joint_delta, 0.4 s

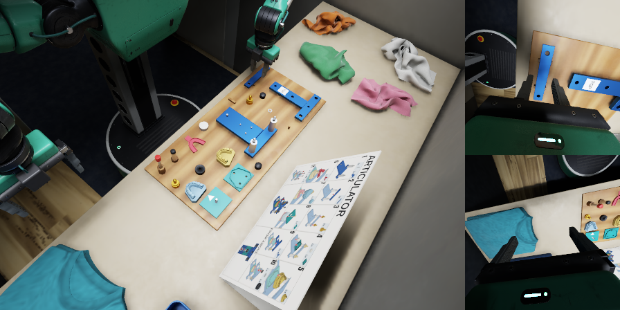R joints 7 107 6 110 111 -96 20, 428 -522 1086, 0 0 -100, 0 100 0, 110. L joints 88 58 -100 132 81 -82 -15, 418 231 853, 1 0 -100, 100 1 1, 40. Torso joints 565. Base. Camera 805 -487 1612, -26 42 -87, 77 63 7

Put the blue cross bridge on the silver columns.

R501499499501499501501500 L483496478492471521501500 T501 B500500500
